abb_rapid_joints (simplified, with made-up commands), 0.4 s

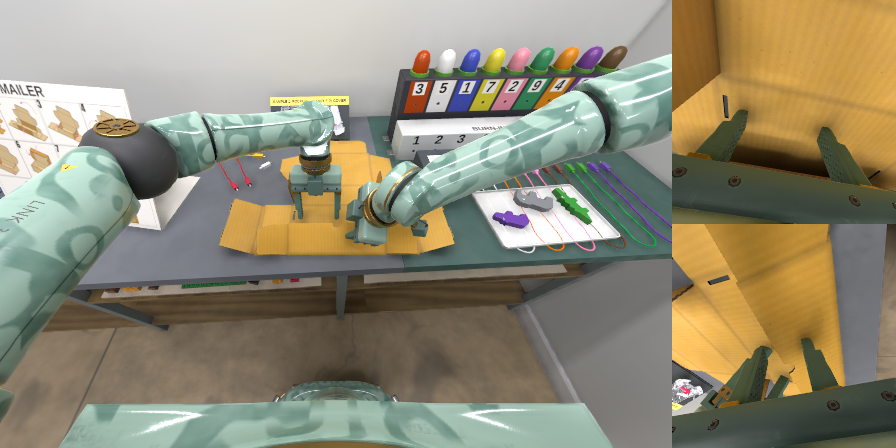R joints 118 23 -127 119 67 -49 41, 478 -37 46, 36 32 -88, -93 12 -35, 39. L joints 96 6 -103 59 138 -104 83, 534 43 17, -29 0 -96, -1 -100 0, 80. Torso joints 247. Base. Head 0 54. Camera 176 0 471, 58 0 -81, 0 -100 0
T_ROB_R: MoveAbsJ [117.5,23.2,-127.2,119.4,67.3,-49.2,40.6], v10, fine, tool0;
T_ROB_R: g_MoveTo 39.5;
T_ROB_L: MoveAbsJ [95.9,6.3,-102.6,58.7,138.1,-104.2,82.9], v10, fine, tool0;
T_ROB_L: g_MoveTo 79.8;
Set_torso [246.7];
Set_base [0.0,0.0,0.0];
Set_head [-0.1,54.4];

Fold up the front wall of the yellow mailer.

T_ROB_R: MoveAbsJ [115.2,22.6,-127.5,117.7,65.1,-49.3,41.2], v40, fine, tool0;
T_ROB_R: g_MoveTo 39.8;
T_ROB_L: MoveAbsJ [95.1,6.2,-102.7,58.3,138.2,-104.3,82.3], v20, fine, tool0;
Set_torso [245.2];
